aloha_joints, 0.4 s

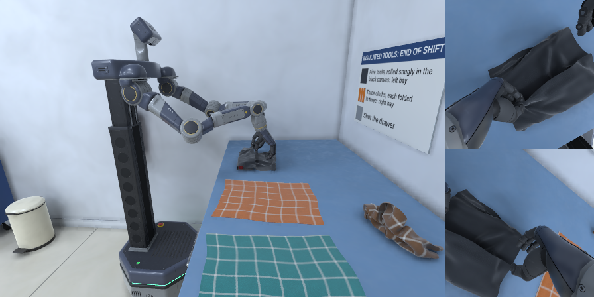R joints 10 60 -39 50 34 -83 20, 634 -112 902, -35 10 -93, 94 5 -34, 39, tips 15 20 124, 21 74 125, 4 74 125, -13 75 122, -27 76 109. L joints 3 64 -34 32 40 -92 18, 590 99 876, -64 -16 -75, -76 5 64, 0, tips 14 -45 122, 21 -57 125, 4 -53 125, -13 -50 121, -27 -52 109. Torso joints 601. Base. Camera 587 -1226 1282, -12 95 -30, 99 12 -4
[0.053, 1.125, -0.589, 0.561, 0.691, -1.613, 0.312, 0.00, 0.014, -0.045, 0.122, 0.021, -0.057, 0.125, 0.004, -0.053, 0.125, -0.013, -0.050, 0.121, -0.027, -0.052, 0.109, 0.168, 1.050, -0.688, 0.881, 0.600, -1.455, 0.358, 0.41, 0.015, 0.020, 0.124, 0.021, 0.074, 0.125, 0.004, 0.074, 0.125, -0.013, 0.075, 0.122, -0.027, 0.076, 0.109, 0.601, 0.000, 0.000, 0.000]

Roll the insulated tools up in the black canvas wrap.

[0.036, 1.148, -0.584, 0.500, 0.696, -1.599, 0.294, 0.00, 0.017, -0.058, 0.116, 0.020, -0.046, 0.121, 0.004, -0.050, 0.123, -0.013, -0.050, 0.121, -0.028, -0.053, 0.109, 0.166, 1.052, -0.688, 0.878, 0.602, -1.455, 0.356, 0.41, 0.015, 0.020, 0.124, 0.021, 0.074, 0.125, 0.004, 0.074, 0.125, -0.013, 0.075, 0.122, -0.027, 0.077, 0.109, 0.601, 0.000, 0.000, 0.000]
